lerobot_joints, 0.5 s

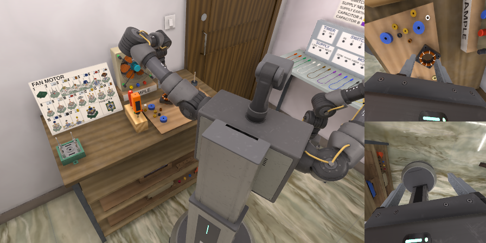R joints 128 15 -133 144 -43 0 -156, 342 -180 914, 0 0 -100, 0 -100 0, 110. L joints 7 119 -24 104 -67 24 54, 305 652 986, 0 0 -100, 73 69 0, 48. Torso joints 674. Base. Camera -587 -133 1762, 61 42 -67, 58 -81 2
{"right_j1.pos": 127.6, "right_j2.pos": 15.5, "right_j3.pos": -133.4, "right_j4.pos": 143.7, "right_j5.pos": -43.4, "right_j6.pos": 0.1, "right_j7.pos": -156.0, "right_grip.pos": 100, "left_j1.pos": 6.9, "left_j2.pos": 119.4, "left_j3.pos": -24.5, "left_j4.pos": 104.1, "left_j5.pos": -66.8, "left_j6.pos": 24.2, "left_j7.pos": 54.3, "left_grip.pos": 44, "t1.pos": 673.7, "forward.pos": 0.0, "left.pos": 0.0, "turn_left.pos": 0.0}

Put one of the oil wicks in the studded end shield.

{"right_j1.pos": 127.6, "right_j2.pos": 15.5, "right_j3.pos": -133.4, "right_j4.pos": 143.7, "right_j5.pos": -43.3, "right_j6.pos": 0.2, "right_j7.pos": -156.1, "right_grip.pos": 100, "left_j1.pos": -28.6, "left_j2.pos": 119.0, "left_j3.pos": 3.8, "left_j4.pos": 95.6, "left_j5.pos": -59.4, "left_j6.pos": 22.5, "left_j7.pos": 76.2, "left_grip.pos": 44, "t1.pos": 674.1, "forward.pos": -0.3, "left.pos": 0.0, "turn_left.pos": 0.0}
